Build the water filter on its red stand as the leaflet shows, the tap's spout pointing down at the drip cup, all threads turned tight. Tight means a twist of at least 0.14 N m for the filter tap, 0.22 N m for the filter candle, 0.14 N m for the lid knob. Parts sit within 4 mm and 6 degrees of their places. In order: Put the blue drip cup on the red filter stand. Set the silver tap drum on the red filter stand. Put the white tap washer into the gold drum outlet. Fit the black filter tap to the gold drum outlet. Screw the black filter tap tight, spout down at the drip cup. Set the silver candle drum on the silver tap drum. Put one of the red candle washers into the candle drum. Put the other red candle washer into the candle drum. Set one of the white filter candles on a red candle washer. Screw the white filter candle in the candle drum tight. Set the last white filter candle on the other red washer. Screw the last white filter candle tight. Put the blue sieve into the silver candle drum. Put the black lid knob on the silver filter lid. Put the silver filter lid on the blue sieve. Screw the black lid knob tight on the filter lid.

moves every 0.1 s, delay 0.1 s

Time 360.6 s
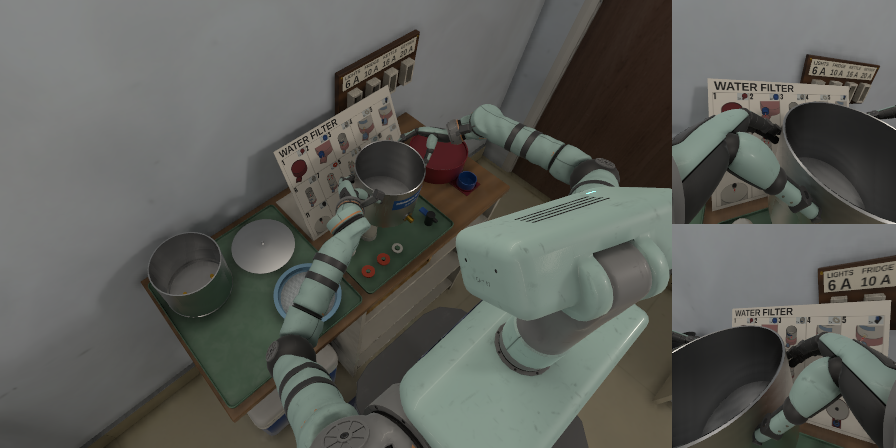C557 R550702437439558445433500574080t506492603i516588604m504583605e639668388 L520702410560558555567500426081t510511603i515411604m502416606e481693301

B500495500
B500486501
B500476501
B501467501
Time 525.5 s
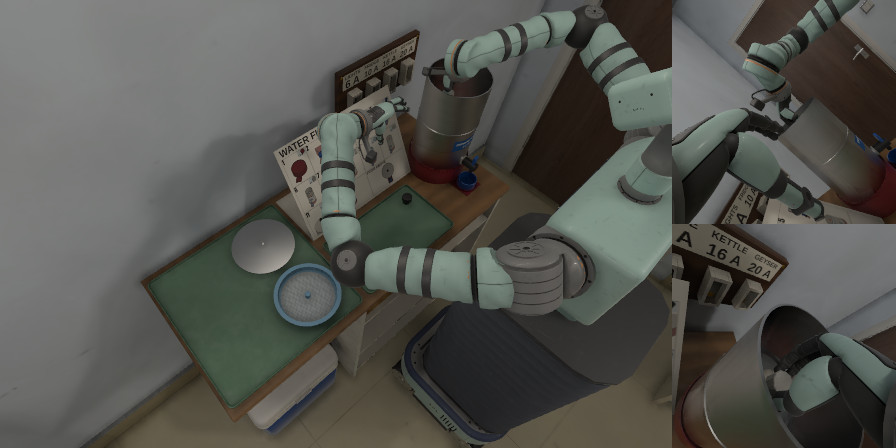C557 R578686481500600500528500596022t514523604i518556605m503559605e645633472 L537677440541582540441557443081t513511603i518411604m504411605e512674341

R502499498499489500500t500503499i500498499m500498499
R502499498499474501500t499500500i500501500m500501500
R502499498499459501500t499499500i500501500m500502500e532533513
R502499499500453501500t499498500i500502500m500502500
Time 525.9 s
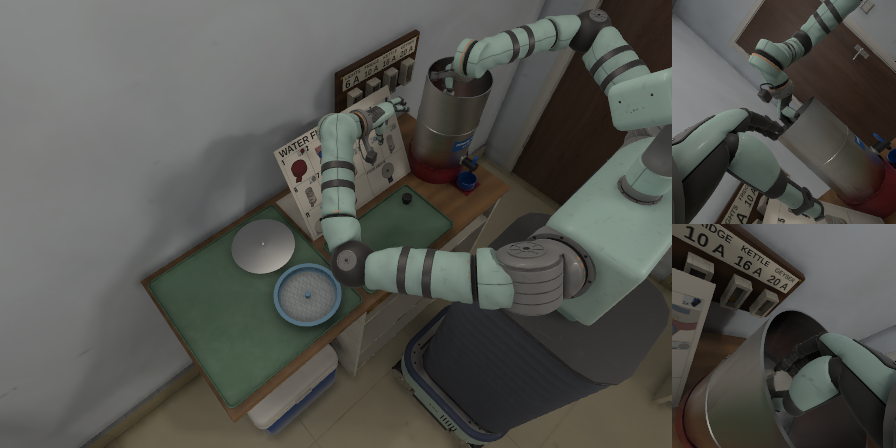C557 R578687481500600499490501600025t515522604i518558605m503560605e654641476 L537677440541582540441557443081t513511603i518411604m504411605e512674341

R502499499500452500500t499497500i500502500m500502500
R501499499500451500500t499497500i500503500m500502500
R500498499500455501500i500502500m500501500
R500498500500472501500t499498500
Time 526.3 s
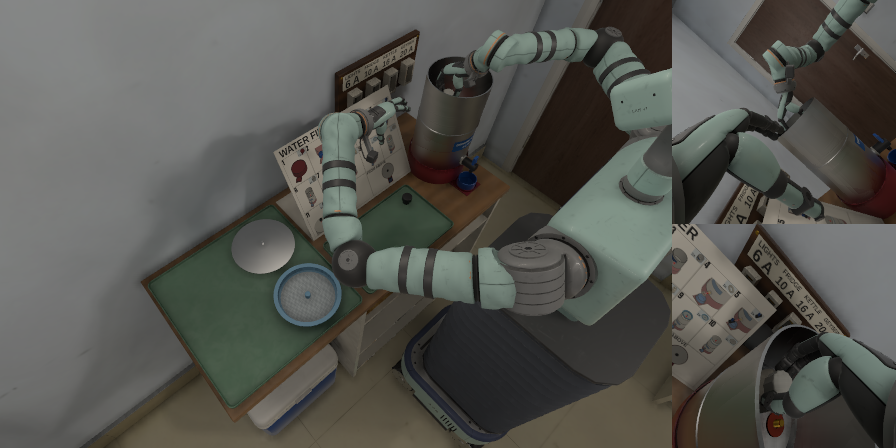C557 R579687481501600500428501569030t514519604i518561605m503562605e668652478 L537677440541582540441557443081t513511603i518411604m504411605e512674341

R500498500500490501500t499498500i500501500
hold
hold
R501498499499478500500t499502500i500499500m501499500
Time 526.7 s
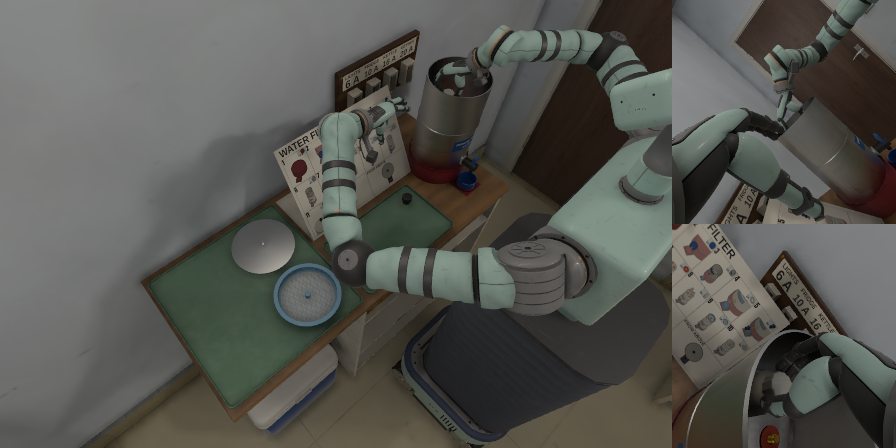C557 R578687481500600500422500562032t513517604i518562605m503562605e670653478 L537677440541582540441557443081t513511603i518411604m504411605e512674341

R501498499499459500500t499505500i500496500m501495500
R502498500500464501500
R501498500500477502500t499500500i500498500m500498500
Rt500503499m500501500
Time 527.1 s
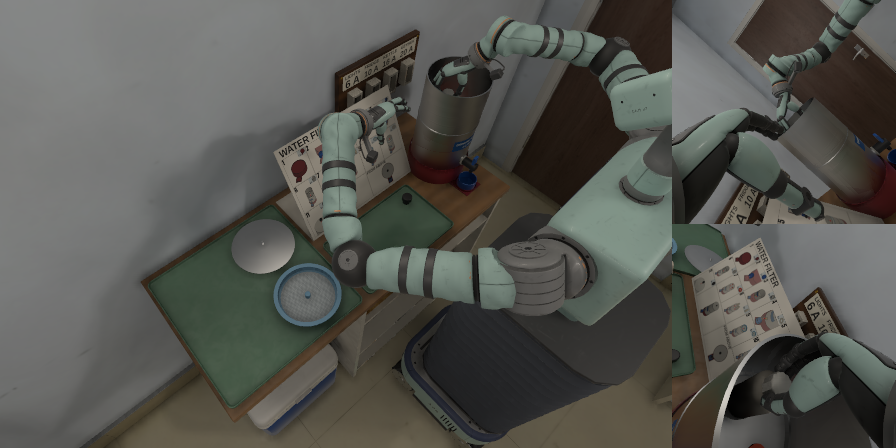C557 R579686481500600499402500518026t513519605i518558605m504558605e674657478 L537677440541582540441557443081t513511603i518411604m504411605e512674341

R500499499500503500500t500508498i499497499m500500499
R500499499500521499500t500512497i499495499m500498499e497498500
R500499499500536500500t500513497i499495499
R500499499500542500500t501511498i500495499
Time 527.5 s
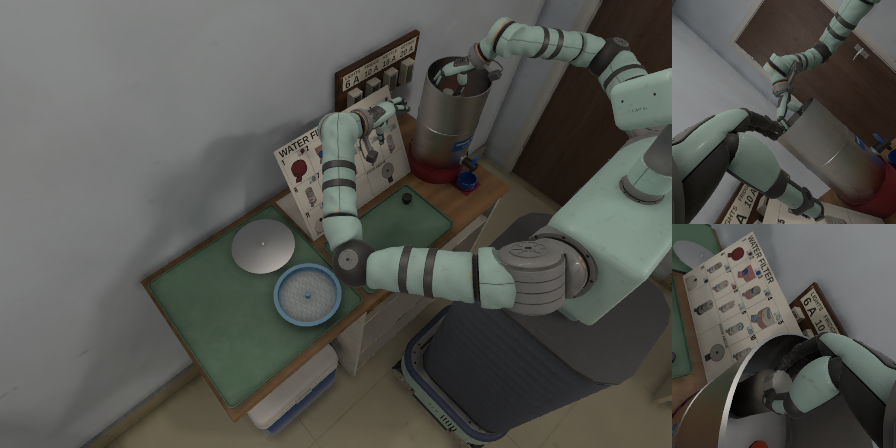C557 R579687481500600499410501545024t512522604i517557605m504559605e673655478 L537677440541582540441557443081t513511603i518411604m504411605e512674341

R500498500500543500500t502511497i500493498m500496499
R500498500500543500500t502511498i500492498m500495499
R501499499500544500500m500494499
R501499499501544500500
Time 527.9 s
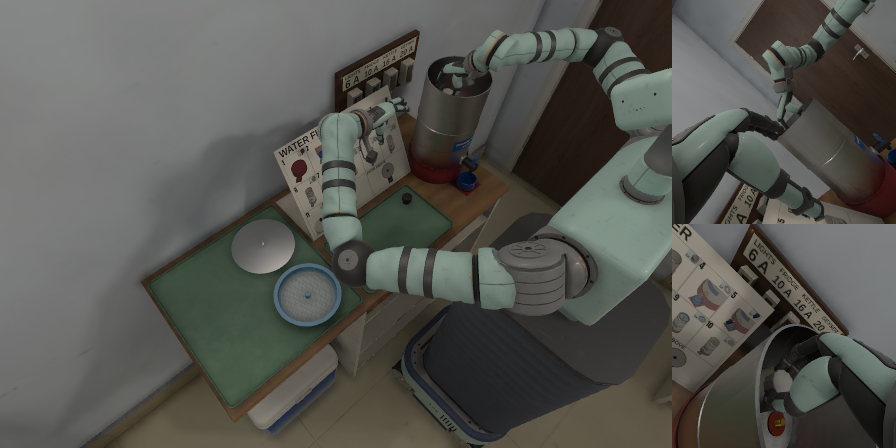C557 R578687481500600499457501590023t512522604i518557605m504559605e662648478 L537677440541582540441557443081t513511603i518411604m504411605e512674341

R502499499500544500500
R502499499500543500500
R502498499500541500500
R502498499500525500500
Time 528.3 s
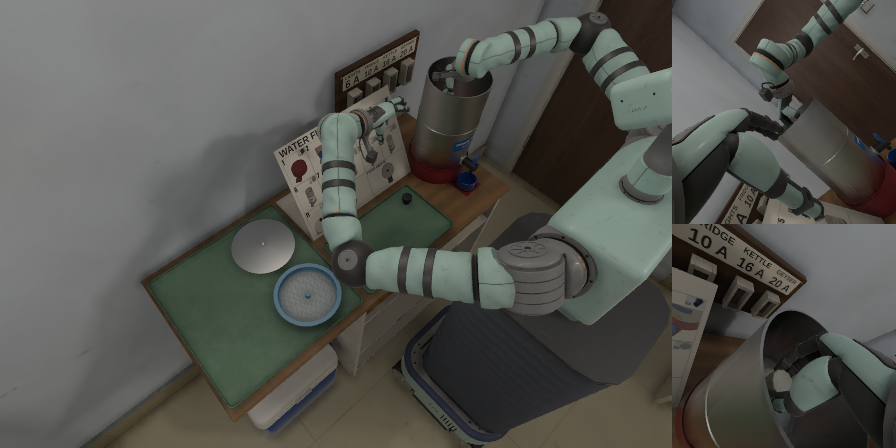C557 R579687481500600500520500598023t513522604i518557605m504559605e647635474 L537677440541582540441557443081t513511603i518411604m504411605e512674341

R501498499500509500500
Rt503511497
hold
Rt503510498i499494499m500496499
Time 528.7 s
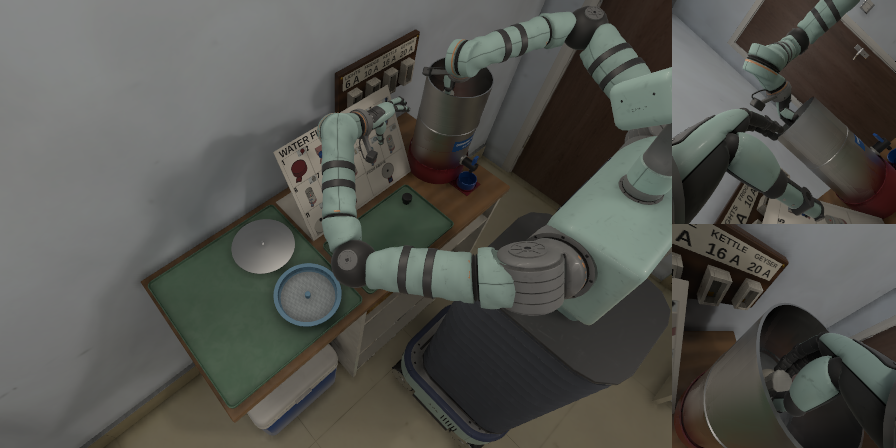C557 R579687481500600500528500596023t513522604i518557605m504558605e645634472 L537677440541582540441557443081t513511603i518411604m504411605e512674341

R501498498500497500500t500504499i500497499m500498499
R501498498500492500500t499500500i500501500m500501500
R501499498500478500500t499499500m500501500
R501499499500462500500t499498500i500501500m500502500
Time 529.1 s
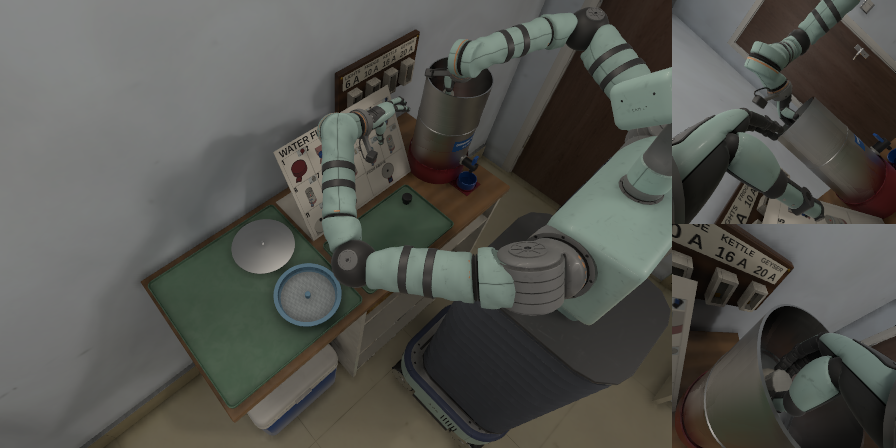C557 R578687481500600500511500599025t513521604i518559605m503560605e649637474 L537677440541582540441557443081t513511603i518411604m504411605e512674341

R502499499500453501500t499497500i500502500m500502500
R502499499500452501500t499496500i500503500m500503500e536536508
R501499500500452500500i500502500m500502500
R501499500500453500500t500497500m500501500
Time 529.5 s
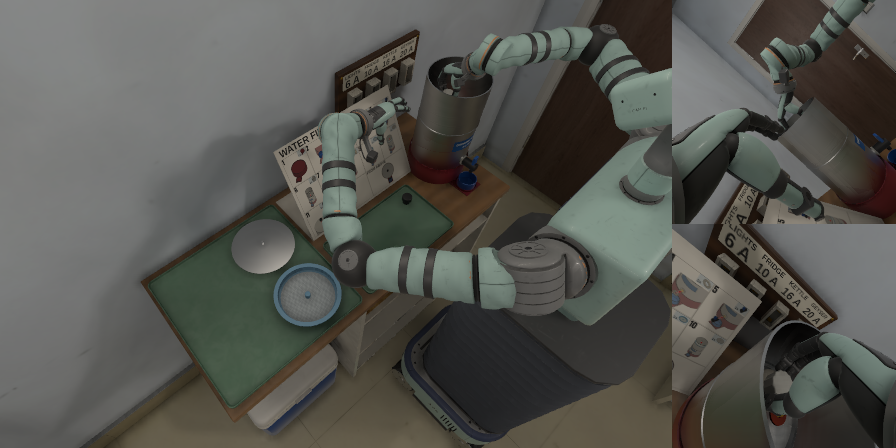C557 R579687481500600500442501582031t512518604i518561605m503563605e665651478 L537677440541582540441557443081t513511603i518411604m504411605e512674341

R500498499500468501500i500501500
R500498499500488501500
hold
hold
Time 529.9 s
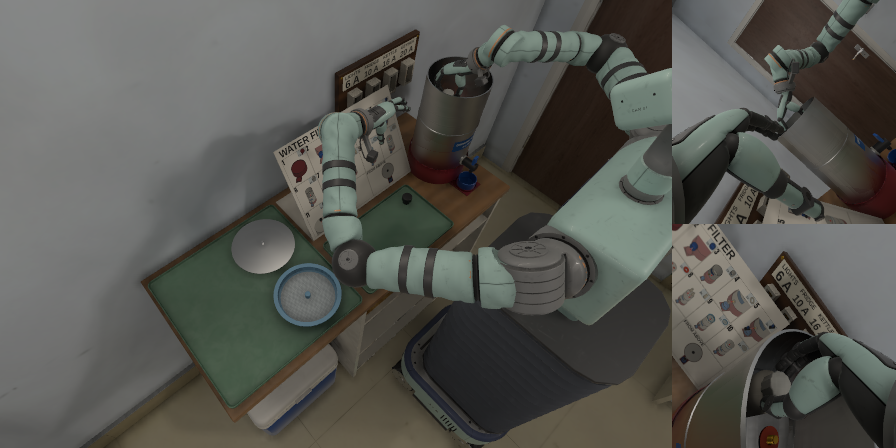C557 R579687481500600500421500562034t512516604i518562605m503563605e670654478 L537677440541582540441557443081t513511603i518411604m504411605e512674341

hold
hold
R501499498499479500500t500503500i500498500m500496500
R501499498500460500500t500505500i500496500m500495500
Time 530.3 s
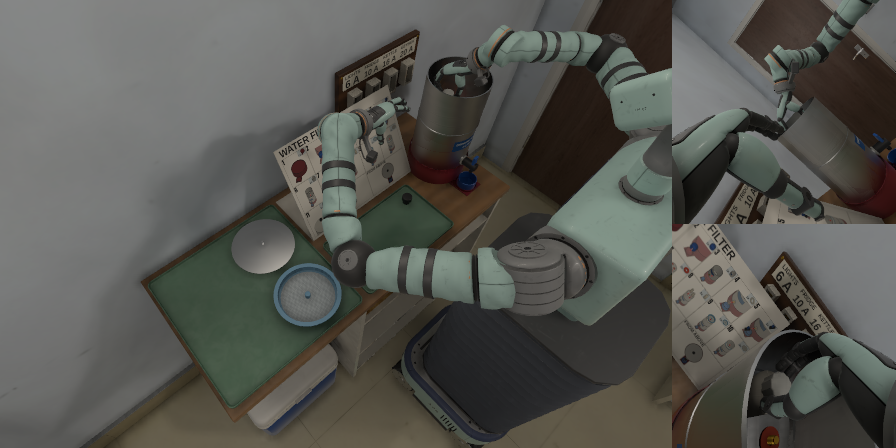C557 R578687481500600499414501551033t513516604i518562605m503562605e672655478 L537677440541582540441557443081t513511603i518411604m504411605e512674341

R502499500500464500500t500505500m500495500
R502498500500477500500t500501500i500498500m500499500
Rt500504499m500500499
R500499500500503500500t500508498i499497499m500499499
